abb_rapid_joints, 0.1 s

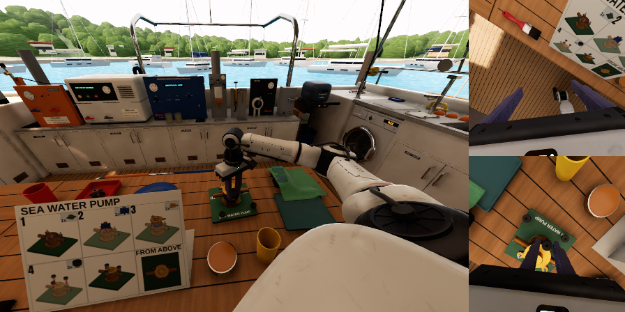R joints 52 63 -52 96 -106 95 34, 457 -397 107, 0 0 -100, 14 99 0, 34. L joints 116 49 -100 95 -72 98 -134, 469 260 310, 0 0 -100, 0 -100 0, 128. Torso joints 365. Base. Head -46 33. Camera 132 -64 595, 58 -61 -54, -72 -69 0
T_ROB_R: MoveAbsJ [52.0,63.3,-51.6,95.7,-105.9,94.8,34.0], vmax, fine, tool0;
T_ROB_R: g_MoveTo 34.0;
T_ROB_L: MoveAbsJ [115.5,48.6,-99.9,95.0,-72.4,97.9,-133.8], vmax, fine, tool0;
T_ROB_L: g_MoveTo 128.0;
Set_torso [365.0];
Set_base [0.0,0.0,0.0];
Set_head [-46.1,32.7];

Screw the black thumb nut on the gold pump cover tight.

T_ROB_R: MoveAbsJ [53.1,63.7,-53.1,95.6,-105.2,94.1,6.5], vmax, fine, tool0;
